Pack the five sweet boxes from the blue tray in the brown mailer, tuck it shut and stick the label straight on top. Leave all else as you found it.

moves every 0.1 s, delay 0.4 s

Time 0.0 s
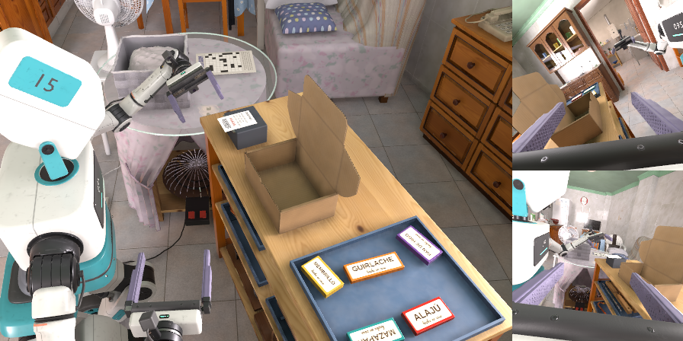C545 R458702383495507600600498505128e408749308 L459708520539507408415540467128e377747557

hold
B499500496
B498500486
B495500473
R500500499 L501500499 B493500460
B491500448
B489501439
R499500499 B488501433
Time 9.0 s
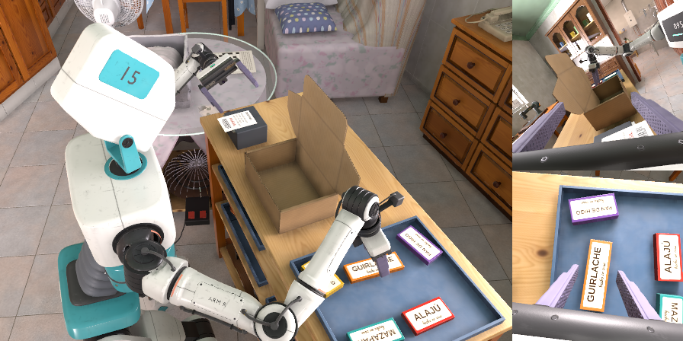C545 R579742406533594510530500404073e513715350 L487708534551507414420540456128e401746560

hold
hold
R500500500500500500468
hold
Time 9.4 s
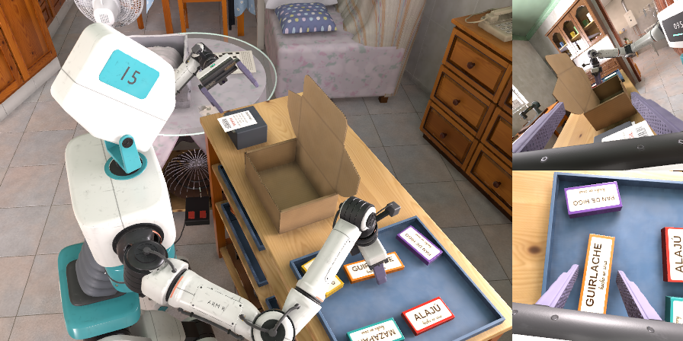C545 R579749406533594510530500405073e512718348 L487708534551507414420540456128e401746560

hold
hold
hold
hold
hold
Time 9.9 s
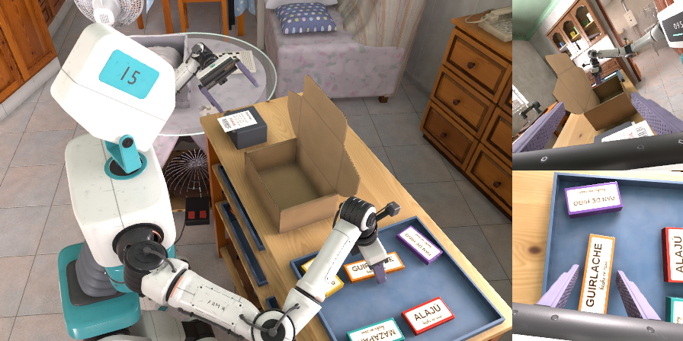C545 R579749406533594510530500405061e512718348 L487708534551507414420540456128e401746560

R500500500500500500490
R500498500
R500491500
R498481500
R491470500
R482463500e500477496
R467467501500499500500e493473485 Le500500500
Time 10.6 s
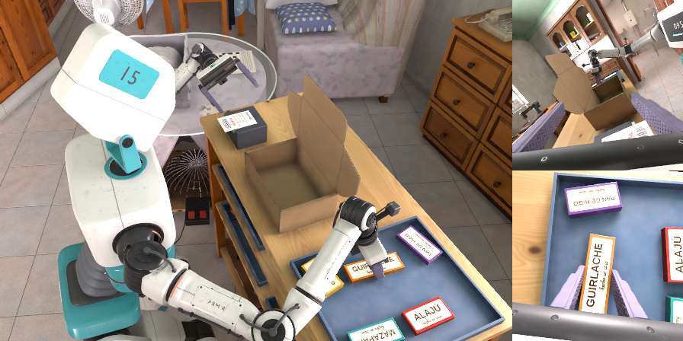C545 R579748406533594510530500405049e512718348 L487708534551507414420540456128e401746560

R455475502500498500500e488476478
R451479507e489475483
R453480514500498501500e492471492
R459482526e498471504
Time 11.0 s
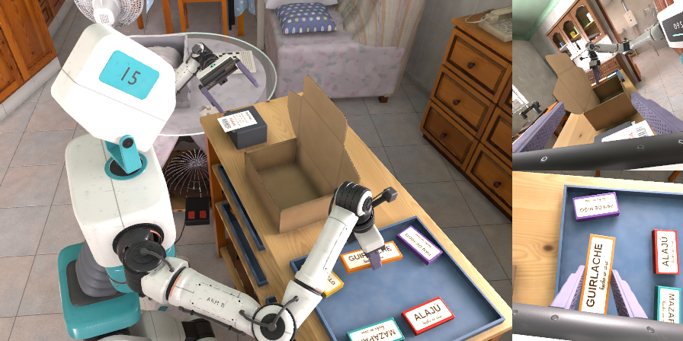C545 R573735406533594510530500405049e512712348 L487708535551507414420540456128e401747560

R465484536500498502500e504472516
R471488544e508473526
R475491548e507472531
R478495550501498500500e507476535
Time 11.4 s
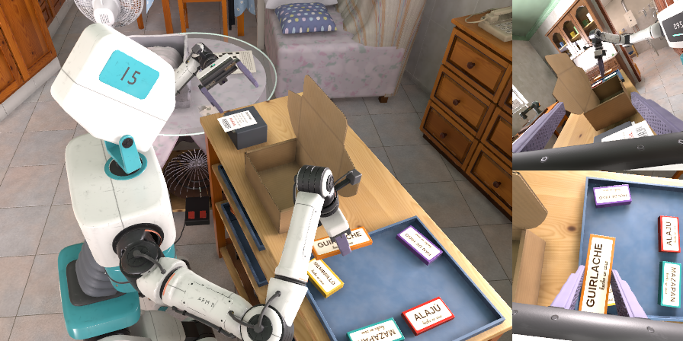C545 R552726410534593511532499405049e508701341 L487708534551507414420540456128e401747560

R480497551
R481499551501498500500
R481500551
R482500551500498500500
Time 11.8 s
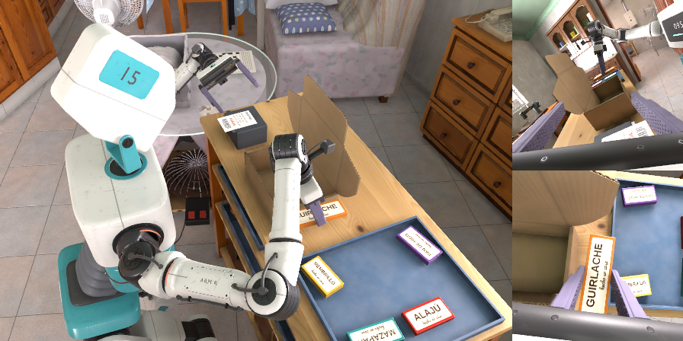C545 R539721430532594511534499406049e510688352 L487708534551507414420540456128e401747560

R482500551
R481500551501498499500
R482502550
R485513545501499500500
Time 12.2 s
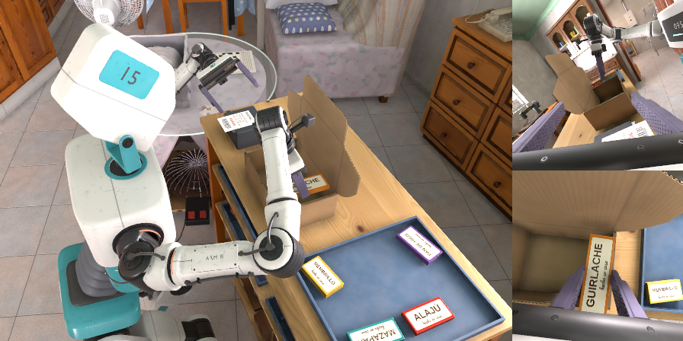C545 R531721453532594512536500407049e513682371 L487708534551507414420540456128e401746560

R489527537501499500500
R496541523
R502547509
R504543502
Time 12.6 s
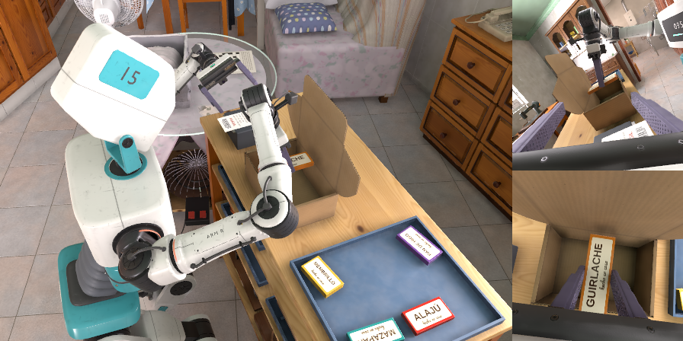C545 R522722475532594513538499408049e512679392 L487708534551507414420540456128e401746560

R503533500
R501523500
R501516500
R500508500
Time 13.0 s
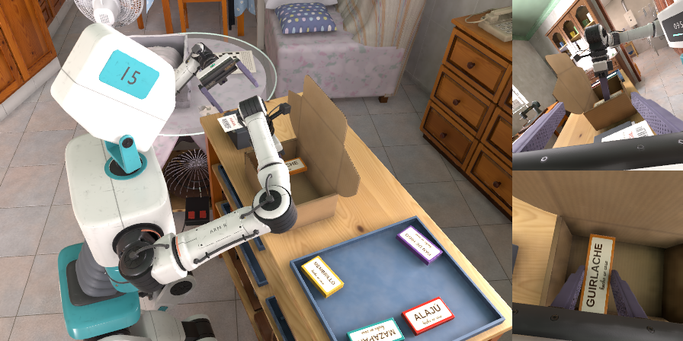C545 R521740483532594513539500408049e512686401 L487708534551507414420540456128e401746560

hold
hold
hold
hold
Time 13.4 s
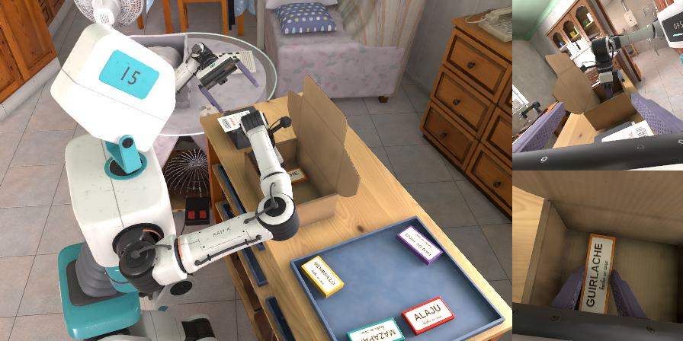C545 R521749484532594514539500408049e514691401 L487708535551507414420540456128e401746560

R500500500500500500529
hold
hold
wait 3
R500495499
